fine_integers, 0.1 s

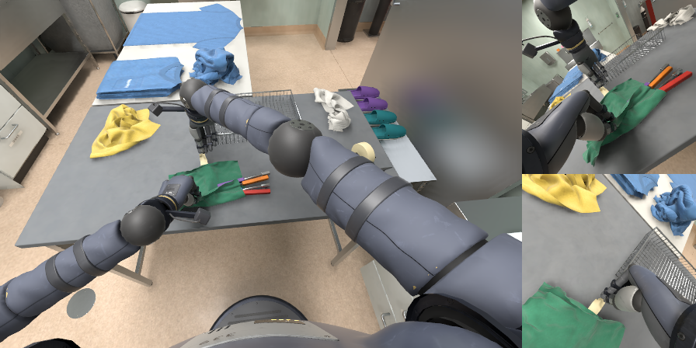R 625 136 900, -36 -1 -93, 92 19 -36, 0, tips 13 48 124, 22 49 125, 3 47 126, -13 47 122, -28 49 109. L 449 145 894, 24 -11 -97, -96 9 -25, 0, tips 15 -42 125, 22 -52 126, 3 -47 125, -12 -47 121, -27 -49 109. Base. Head -6 54. Camera 123 -7 1438, 58 -6 -81, -10 -99 0
62475,13587,90013,-18067,-21951,3478,0,1313,4771,12397,2202,4943,12533,331,4734,12585,-1268,4663,12187,-2799,4861,10916,44851,14485,89391,-20133,22448,-3679,0,1493,-4159,12469,2219,-5168,12611,338,-4653,12531,-1224,-4712,12142,-2747,-4880,10899,0,0,0,-1016,9478

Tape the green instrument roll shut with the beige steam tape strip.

62458,13585,90030,-18069,-21954,3477,49,1733,6687,11554,1923,3736,12087,463,4045,12230,-1268,4658,12187,-2790,4858,10916,43476,14248,89186,-20163,22115,-3934,0,1742,-6313,11540,1984,-3794,12109,440,-4114,12235,-1224,-4706,12142,-2701,-4908,10872,2,-1,1,-1046,9470
